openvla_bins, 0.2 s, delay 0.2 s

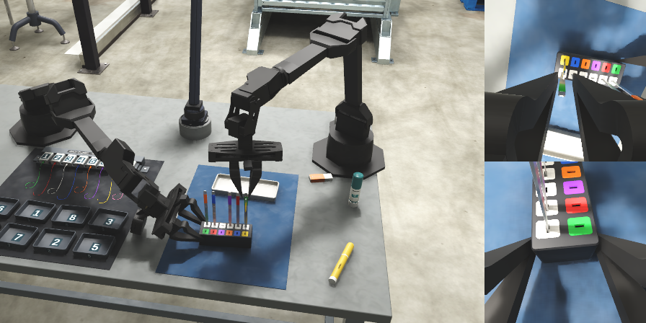R -95 163 1100, 75 60 29, -14 56 -81, 46. L 6 62 1007, 0 89 45, -100 1 -2, 12. Camera 801, 0 -81 -59

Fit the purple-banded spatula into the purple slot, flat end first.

128 128 128 128 128 128 169 120 125 131 128 76 90 62
